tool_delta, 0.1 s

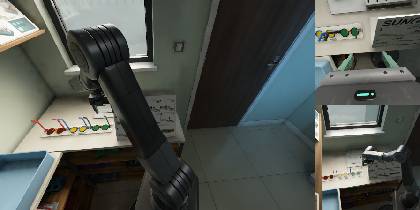R -314 538 536, 0 100 0, 100 0 10, 85. Base. Head 12 42. Camera 781, 0 67 74, 100 0 0

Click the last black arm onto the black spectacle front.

R493504497500500500525 B500500500
